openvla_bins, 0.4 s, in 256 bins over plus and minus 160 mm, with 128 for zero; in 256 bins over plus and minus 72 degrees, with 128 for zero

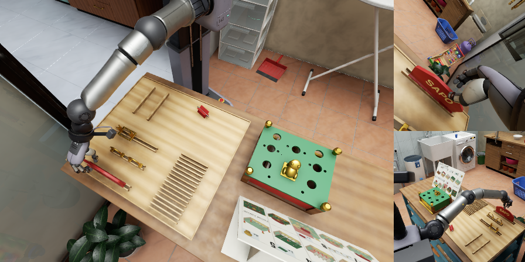R -350 111 656, 3 48 87, -50 77 -40, 19, tips 13 23 104, 20 55 106, 5 56 105, -9 34 56. Base. Camera 748, -3 -48 -88

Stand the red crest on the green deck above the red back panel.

132 142 148 128 128 128 62 128 128 128 128 128 128 128 128 128 128 128 128 128 128 128
